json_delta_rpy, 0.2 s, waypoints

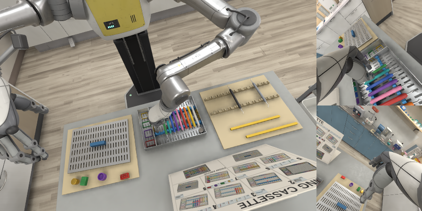R 681 -209 394, 0 0 -100, 100 0 0, 104, tips 9 -10 133, 25 112 135, 7 113 135, -11 113 131. L 577 73 57, 0 19 -98, -1 98 19, 4, tips 16 -36 135, 17 -66 135, 7 -47 80, -11 -44 71. Base. Camera 882 85 721, -50 -2 -87, 21 97 -15

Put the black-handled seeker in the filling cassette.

{"right": {"position": {"x": -0.2, "y": 0.4, "z": 0.2}, "rotation": {"roll": -0.1, "pitch": -0.1, "yaw": 0.0}}, "left": {"position": {"x": -2.9, "y": 38.4, "z": 9.1}, "rotation": {"roll": -2.0, "pitch": 0.4, "yaw": 0.0}, "grip": 0.01, "thumb": {"thumb_x": 0.0, "thumb_y": -1.0, "thumb_z": 0.0}, "index": {"index_x": 0.0, "index_y": 1.0, "index_z": 0.0}, "middle": {"middle_x": 0.0, "middle_y": 0.0, "middle_z": 1.0}, "ring": {"ring_x": 0.0, "ring_y": 0.0, "ring_z": 1.0}}}
